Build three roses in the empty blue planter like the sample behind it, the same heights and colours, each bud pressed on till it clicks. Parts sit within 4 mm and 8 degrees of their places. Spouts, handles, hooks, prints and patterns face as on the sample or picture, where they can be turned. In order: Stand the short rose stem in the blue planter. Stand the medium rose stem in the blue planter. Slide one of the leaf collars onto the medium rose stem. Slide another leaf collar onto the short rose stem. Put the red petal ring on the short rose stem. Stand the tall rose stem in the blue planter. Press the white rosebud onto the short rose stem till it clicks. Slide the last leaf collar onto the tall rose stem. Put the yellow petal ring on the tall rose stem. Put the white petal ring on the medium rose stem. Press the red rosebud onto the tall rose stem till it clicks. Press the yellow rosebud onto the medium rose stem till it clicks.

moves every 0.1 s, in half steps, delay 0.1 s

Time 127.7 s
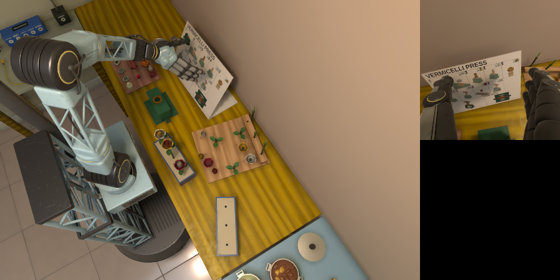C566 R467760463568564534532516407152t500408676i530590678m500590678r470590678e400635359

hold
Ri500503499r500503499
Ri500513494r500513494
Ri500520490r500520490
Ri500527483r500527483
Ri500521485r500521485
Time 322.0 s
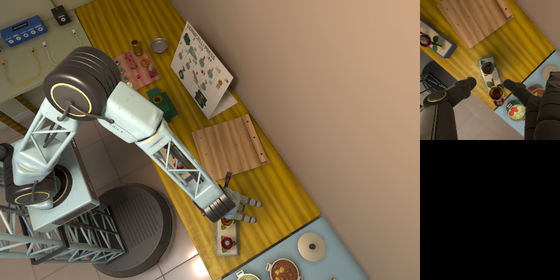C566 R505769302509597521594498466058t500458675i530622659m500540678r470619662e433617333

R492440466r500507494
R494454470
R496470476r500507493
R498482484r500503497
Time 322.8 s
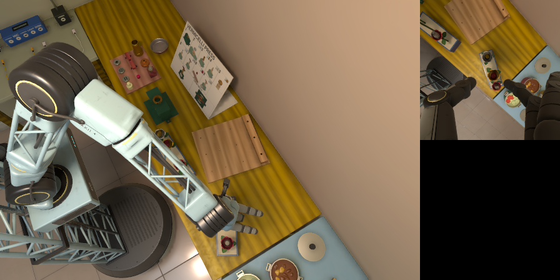C566 R503753292509597521594498466059t500458675i530622659m500540678r470622660e425610329

hold
hold
hold
hold
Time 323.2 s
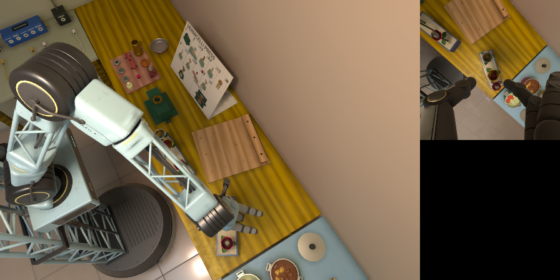C566 R503753292509597521594498466059t500458675i530622659m500540678r470622660e425610329

hold
hold
hold
hold
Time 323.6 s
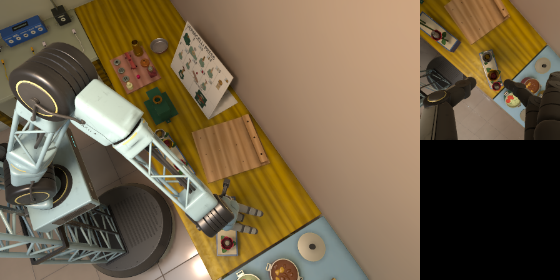C566 R503753292509597521594498466059t500458675i530622659m500540678r470622660e425610329

done
